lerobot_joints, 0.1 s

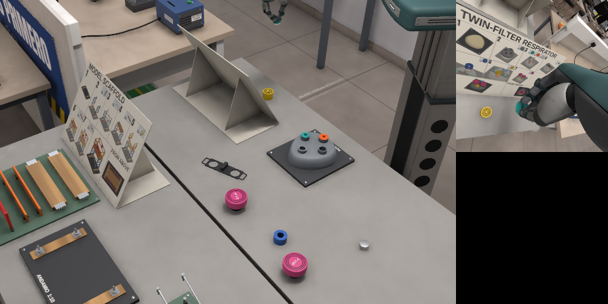R joints 11 29 131 -7 -10, 484 -77 342, -18 -7 -98, 98 -6 -17, 1, tips 16 37 124, 24 55 125, 7 52 125. Torso joints 923. Base. Camera 773 1677 1269, -5 -75 -66, -100 7 0
{"j1.pos": 11.4, "j2.pos": 28.8, "j3.pos": 130.8, "j4.pos": -7.1, "j5.pos": -9.7, "grip.pos": 1, "thumb_x.pos": 15.6, "thumb_y.pos": 37.2, "thumb_z.pos": 124.2, "index_x.pos": 24.3, "index_y.pos": 54.5, "index_z.pos": 125.1, "middle_x.pos": 6.7, "middle_y.pos": 51.6, "middle_z.pos": 125.2, "t1.pos": 923.4, "forward.pos": 0.0, "left.pos": 0.0, "turn_left.pos": 0.0}

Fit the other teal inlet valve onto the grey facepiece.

{"j1.pos": 11.4, "j2.pos": 28.9, "j3.pos": 130.7, "j4.pos": -6.9, "j5.pos": -9.6, "grip.pos": 0, "thumb_x.pos": 16.3, "thumb_y.pos": 41.5, "thumb_z.pos": 123.0, "index_x.pos": 23.6, "index_y.pos": 51.9, "index_z.pos": 124.6, "middle_x.pos": 6.5, "middle_y.pos": 49.9, "middle_z.pos": 124.4, "t1.pos": 923.4, "forward.pos": 12.4, "left.pos": 0.4, "turn_left.pos": 3.9}
